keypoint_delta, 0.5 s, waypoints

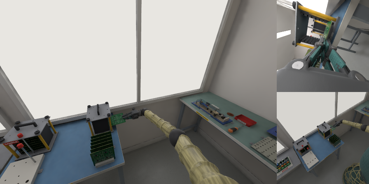R -144 715 781, -93 0 -36, 0 100 0, 1. Base. Camera 1614, 0 48 88, 100 0 0

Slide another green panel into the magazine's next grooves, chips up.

R467503487499502500498493500 B500500500
